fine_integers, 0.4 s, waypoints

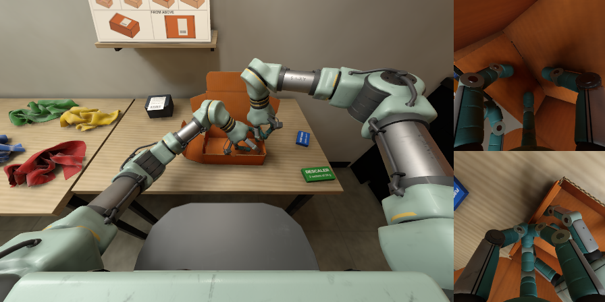R 529 -142 95, -1 -24 -97, 3 97 -24, 0, tips 0 -8 148, 4 0 144, -6 -1 144. L 532 -116 32, -2 -69 -72, 2 72 -69, 47, tips 0 28 144, 29 -17 146, -27 -17 147. Base. Head 0 50. Camera 100 1 518, 64 0 -77, 0 -100 0
52888,-14167,9505,-512,-31156,3782,0,0,-807,14792,398,24,14448,-578,-62,14431,53163,-11556,3227,-470,-29042,11653,4707,0,2834,14417,2928,-1704,14650,-2745,-1718,14658,0,0,0,-10,8733

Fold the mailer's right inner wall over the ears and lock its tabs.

52888,-14567,9705,-552,-31229,3809,4525,0,2601,12301,-3010,-1676,11250,2823,-1667,11344,53133,-11835,1822,-500,-28985,11735,7417,0,5656,14916,3084,-1938,14759,-3481,-2277,14841,54,-24,7,-137,8701
